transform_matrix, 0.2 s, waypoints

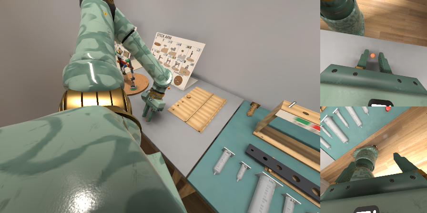R 346 -222 254, 0 0 -100, 0 -100 0, 110. L 236 412 30, -49 -14 -86, -27 96 0, 30. Base. Head 66 46. Camera 161 74 458, 28 64 -72, 91 -41 0
right matrix: 1.000 0.001 -0.004 0.346 0.001 -1.000 0.000 -0.222 -0.004 0.000 -1.000 0.254; gripper: 0.110
left matrix: -0.832 -0.267 -0.486 0.236 -0.230 0.964 -0.137 0.412 0.505 -0.002 -0.863 0.030; gripper: 0.030
base: 0.000 0.000 0.000
head: 1.151 0.800

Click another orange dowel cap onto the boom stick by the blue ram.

left matrix: -0.834 -0.267 -0.482 0.236 -0.230 0.964 -0.135 0.411 0.501 -0.002 -0.865 0.021
